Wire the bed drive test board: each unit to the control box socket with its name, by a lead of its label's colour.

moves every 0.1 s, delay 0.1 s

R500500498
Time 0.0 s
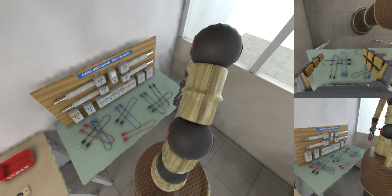C552 R563690388500600500425500433132e540545321 E458553

B502496500
B507485499
B514470498
B519458498
B523450497
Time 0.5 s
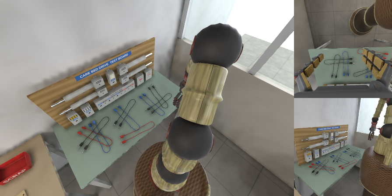C552 R564689389500600500425500433132e539545320 E458553

R501502501 B524448497
B523451497
B518460498
B512473498
B506487499
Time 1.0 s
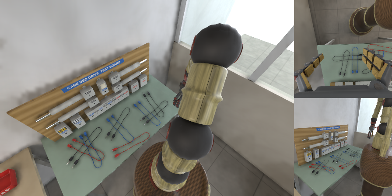C552 R563690388500600500425499433132e539545320 E458553

hold
hold
hold
hold
hold
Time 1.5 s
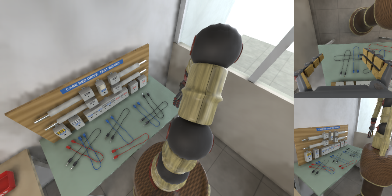C552 R563690388500600500425500433132e540545321 E458553

hold
hold
hold
hold
R500500499e499502498
Re499504496
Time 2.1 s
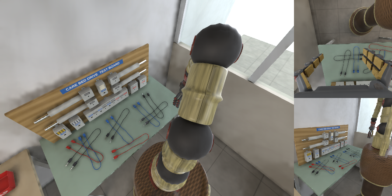C552 R563690388500600500425500433132e540545321 E458553

Re498505495
Re498505494
Re498506493
Re497508492
Re497509491
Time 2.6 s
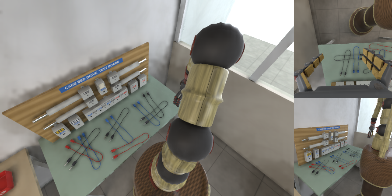C552 R563686388500600500425500433132e539544318 E458553

Re497510491
R500499498e497510490
Re497511490
Re497512491
Re497512491
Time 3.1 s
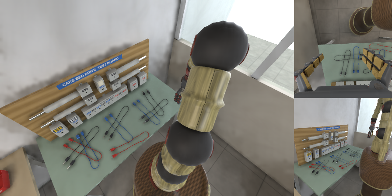C552 R563678388500600500425500433132e537541314 E458553

R500500499e497512491
Re497512492
Re497512492
Re497512492
Re497512492
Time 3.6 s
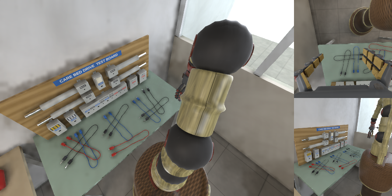C552 R563669388500600500425500433132e536538309 E458553

Re497512493
Re497512493
Re498512493
Re497512493
Re497512493
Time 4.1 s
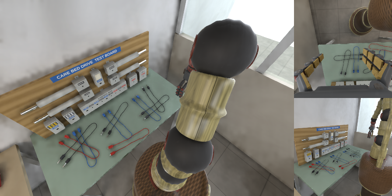C552 R563661389500600500425500433132e534537305 E458553

Re497512493
Re498512494
Re498512494
Re498512494
Re498512494
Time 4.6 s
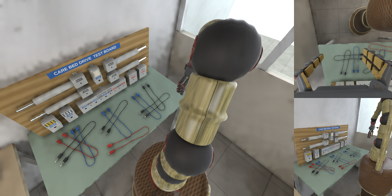C552 R563654389500600500425500433132e533535302 E458553

Re498512494
Re498512495
Re498512495
Re498512495
Re498512495
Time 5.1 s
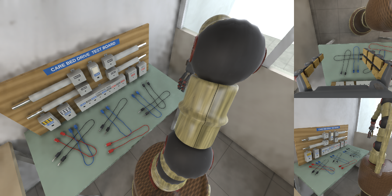C552 R563646389500600500425500433132e532534299 E458553

Re498512495
R500501498e498512496
Re498511496
Re498511496
Re498511496
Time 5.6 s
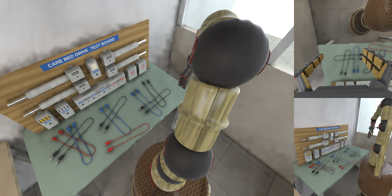C552 R563639388500600500425500433132e532533297 E458553

Re498511497
Re499510497
R500501499e499510497
Re499510497
Re499510497
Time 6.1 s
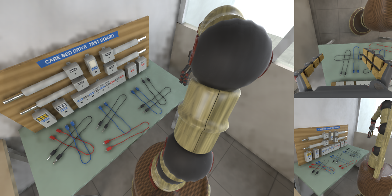C552 R563633389500600500425500433132e531532295 E458553

Re499510497
Re499510498
R500502498e499510498
Re499507498
Re499504499
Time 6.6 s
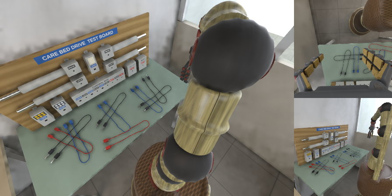C552 R563628388500600500425500433132e530532293 E458553

hold
hold
hold
E510500
E535499
E565498
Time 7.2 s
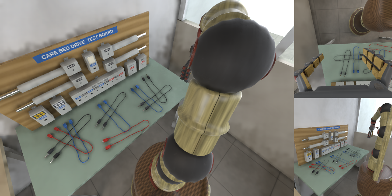C552 R564627388500600500425500434132e531532293 E458553

E586497
R500500499 E584497
E560498
hold
hold
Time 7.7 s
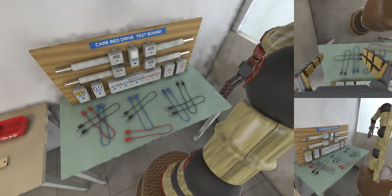C551 R615627355500600500407500464132e550532278 E478552

hold
hold
hold
hold
R487506500507500502460
R472511503514500504460
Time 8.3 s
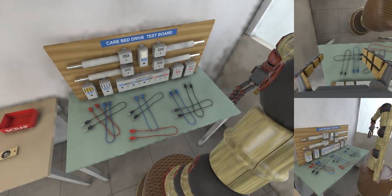C551 R620627350500600500405500468132e552532275 E481552

R456515504517501505460
R446517507516501505500
R439520510511500504460
R436520512505500502460
R435520513502500501460
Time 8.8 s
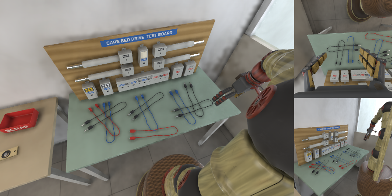C551 R599634354494597523405501470111e541531263 E481552

R434520513501500501460
R434520513501500502460
R434520513500500502460
R435520513500500501462
R435520513501500501500
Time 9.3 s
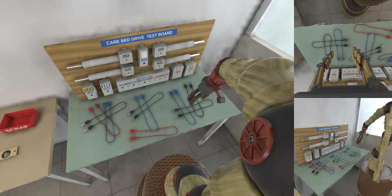C551 R566644361493597524404501470065e537532257 E481552

R435520514
R434521513
R434521513
R434520513
R435520513500500502500
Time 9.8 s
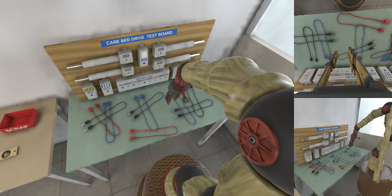C551 R533654368494597524404502471036e539533263 E481552

R435520513500501502500
R434520513
R434520513
R435520514
R435520514
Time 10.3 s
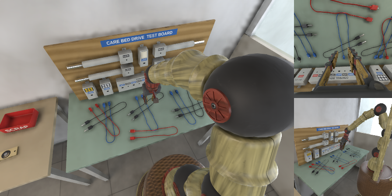C551 R503663375494597524404501472036e532535280 E481552

R434520513501500502500
R434520513
R435520513
R435520514
R435520513501501501500
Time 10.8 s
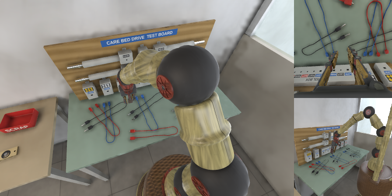C551 R467674383494597524404501472036e516543296 E481552

R435520513
R435520513
R439521514
R453526513
R470529511
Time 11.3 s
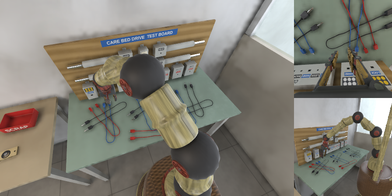C551 R438683389495597525404501474036e495556309 E481552

R487521506
hold
hold
R501500499500500501500
hold
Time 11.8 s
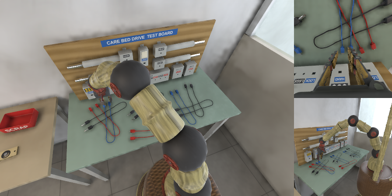C551 R427692393494597525404501473036e489563314 E481552

hold
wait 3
R502500500
hold
R502500499
hold
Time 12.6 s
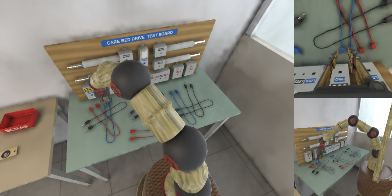C551 R427692393493597525404500473036e489563314 E481552

hold
hold
R503510502
R505520504500501500500
R506525505
R503521505501501501500
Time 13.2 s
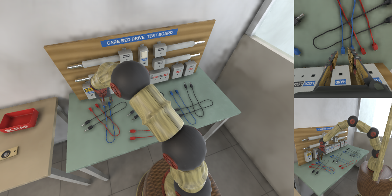C551 R427694394493597525404500473036e488565316 E481552

R502518504
R501516503
R501510502
hold
R501500500
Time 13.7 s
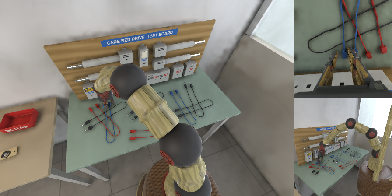C551 R428704396493596525403500475036e486570319 E481552

R501500500500500500464
hold
R501500499
hold
hold
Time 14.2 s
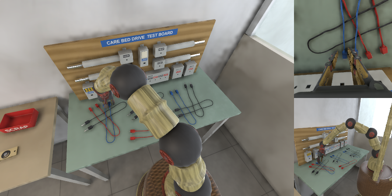C551 R428704396493596525403500475036e486570319 E481552

hold
hold
hold
hold
hold
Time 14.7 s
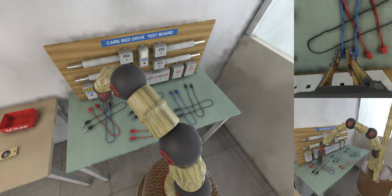C551 R428704396493596525403500475017e486570319 E481552

hold
hold
R504486494
R508472490
R513464491500499500500
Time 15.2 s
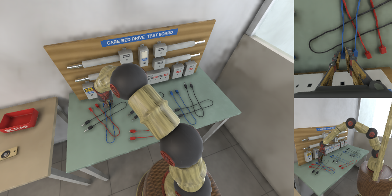C551 R429703395493597525403500475017e487569318 E481552

R520469497
R527473504499499500500
R534474509500498500500
R542476513500498500500
R547480515500498499500
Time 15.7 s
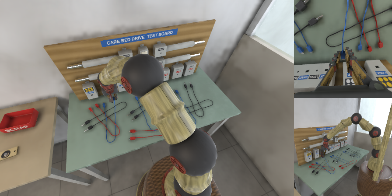C551 R441686396492596525404499472017e497557312 E481552

R544483517500498499500
R537487517500498499500
R521496518
R508508519
R498516519
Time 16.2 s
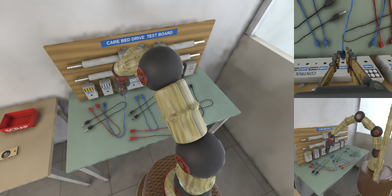C551 R458680405492597525405500469017e507553313 E481552

R496517516
R498511509
hold
R501499500
hold
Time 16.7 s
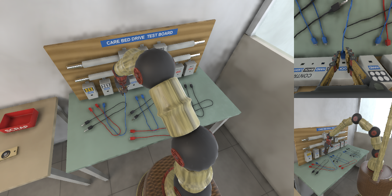C551 R457685410492596525405500469017e505558319 E481552

hold
R499500505501499501500
R497500510502499502500
R496500512502499502500
R497500510
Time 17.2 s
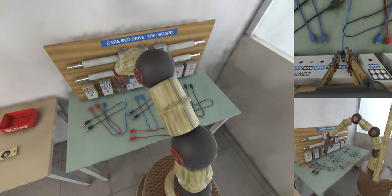C551 R456685413490596526405499468017e505558320 E481552

R497500511
R497499513
R496499515
R495500516
R495500516
